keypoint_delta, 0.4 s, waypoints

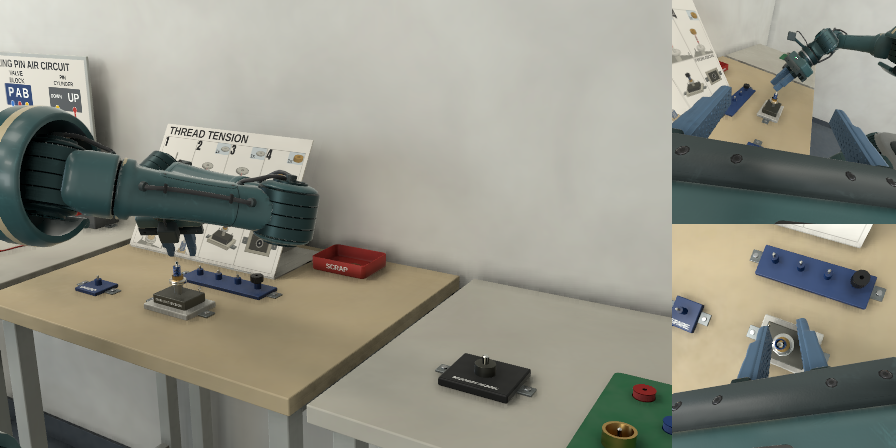R -288 459 1382, 3 81 59, 100 -2 -2, 29. L -602 332 1507, 93 7 -37, -36 -6 -93, 110. Base. Camera 574, 0 29 96, 100 1 0

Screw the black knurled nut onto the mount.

R560479553492526447481523467 L500500500
